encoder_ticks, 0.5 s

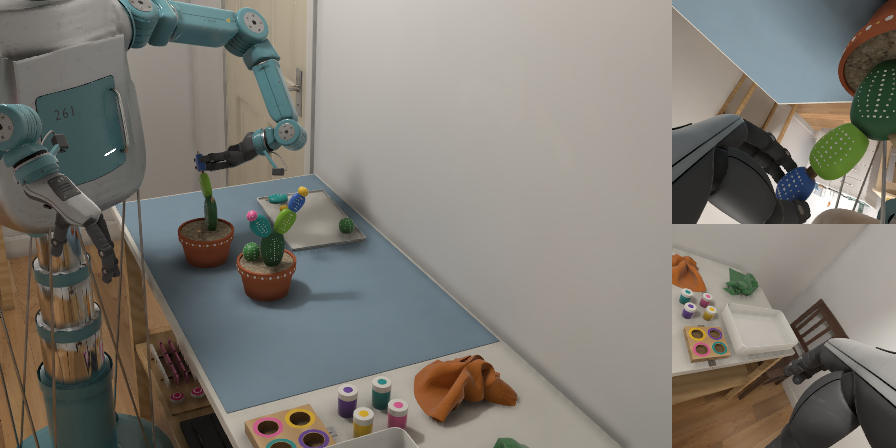R joints 33 51 -14 120 46 -93 31, 464 -326 360, 0 0 -100, 100 0 0, 96, tips 15 -12 123, 21 106 124, 4 106 125. L joints 59 75 -106 93 124 -99 95, 128 341 223, -52 -85 1, 71 -43 55, 28, tips 15 -24 124, 24 -67 125, 6 -67 125. Torso joints 464. Base. Camera 1351 -1068 976, -46 77 -44, 85 53 3
2424,2623,1884,3409,2571,986,2404,96,15,-12,123,21,106,124,4,106,125,2718,2897,846,3106,3462,917,3133,28,15,-24,124,24,-67,125,6,-67,125,464,0,0,2048

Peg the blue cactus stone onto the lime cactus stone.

2424,2623,1884,3409,2571,986,2404,96,15,-12,123,21,106,124,4,106,125,2712,2879,847,3087,3465,922,3130,13,16,-41,120,23,-59,123,6,-59,122,465,0,0,2048
